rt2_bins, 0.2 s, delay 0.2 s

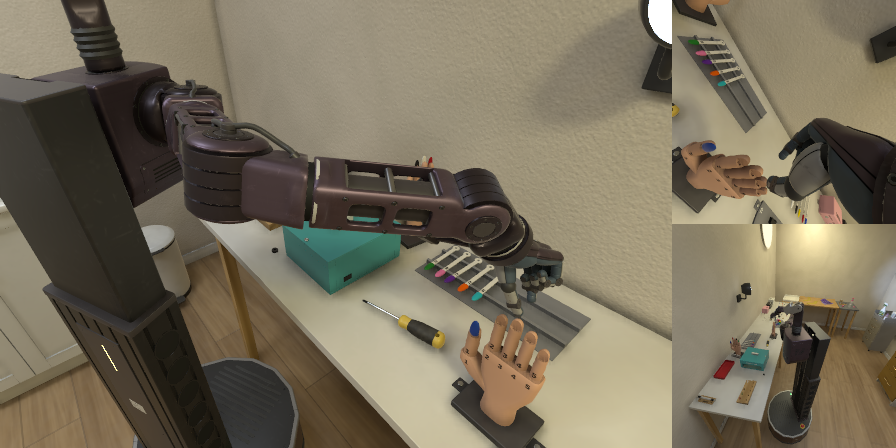R 52 -725 255, -14 -31 -94, 92 -38 -1, 13, tips 12 21 104, 13 58 106, 5 35 59, -8 34 54, -18 33 47. Base. Camera -392 -681 644, 73 40 -56, 46 -89 -4

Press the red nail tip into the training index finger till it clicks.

0 146 161 128 127 128 161 214 128 128 128 128 128 128 128 129 128 128 128 128 128 128 128 128 128 128
